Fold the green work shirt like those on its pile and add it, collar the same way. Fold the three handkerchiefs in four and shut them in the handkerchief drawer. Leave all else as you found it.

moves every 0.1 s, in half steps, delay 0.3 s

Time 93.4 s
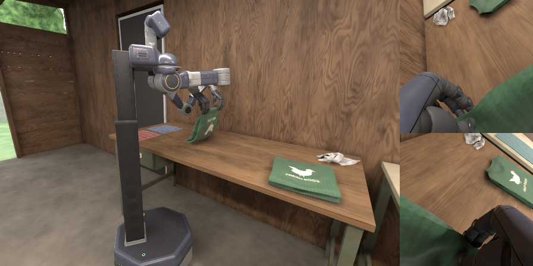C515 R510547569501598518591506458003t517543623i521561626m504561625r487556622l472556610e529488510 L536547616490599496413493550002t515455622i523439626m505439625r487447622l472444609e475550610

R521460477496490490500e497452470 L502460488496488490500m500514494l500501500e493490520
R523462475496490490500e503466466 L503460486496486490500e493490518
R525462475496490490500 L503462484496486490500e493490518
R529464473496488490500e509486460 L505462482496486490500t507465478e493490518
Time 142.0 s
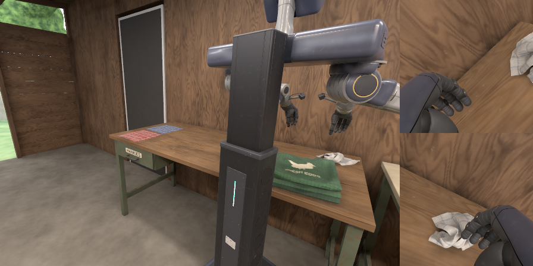C515 R681561488492599513570496571045t515518624i521577626m504579625r488578622l473580610e688520386 L645561524507600497419504441046t515483624i521423625m504422625r487422622l472420610e573569489

R559530518496502496500t500501500i500498500m500499500e501502516 L558530504502516500500t500495500i500502500m500501500
R559532520496502496500t500504499i500496499m500498500r500498500l500498500 L560532504502518500500t500501500m500503500r500502500l501502500
R559532520496502496500t499495501i500502501m500498501 L562532504502518500500t500497500i500502500m500501500
R559530520496502496500t500498500i500501500m500497500r500498500l500498500 L562532504502518500500t500501500m500502500r500502500l500503500
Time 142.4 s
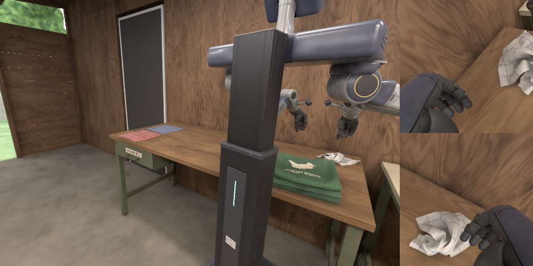C515 R695568492495599510571497570036t516524624i521572625m504576625r488576622l472577610e688520389 L659568525506600498412504452038t515478624i521426625m504424625r487425622l472422610e577567491

R559530520496502496500i500501500r500498500 L560532504502518500500t500497500m500501500
R557530520496502496500t500499500i500499500m499500500r500497500l500498500e499504534 L558530502502516500500t500500501i500501500m500503500r500503500
R557532520t500504500i500497500m500499500r500498500e499502536 L558530504504516500500t500496499i500502500m500501500l500501500
R559532520498502496500t500502500i500498500m500497500r500498500l500498500e499500540 L560532504504518500500t499500500m500502500r500502500l500502500
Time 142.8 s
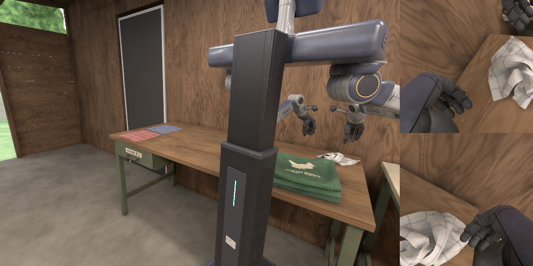C515 R709575497497600506572498570037t515521624i521573625m504573625r488573622l472575610e688521395 L673575526504600498406503465035t515477624i521427625m504427625r487426622l472425610e582563493

R559532520496504496500t500507499i500496499 L560532504502518500500t500495499m500501500
R559530520496504496500t500501500i500499500m500497500r500498500l500498500 L560530504502518500500t500500501i500502500m500503500r500502500l500502500
R557530520496502496500t500505500i500497500m500499500 L560530504502518500500t501495499i500502500m500501500
R553528518496502496500t500497500i500501500 L554528502502516500500t500502500m500501500
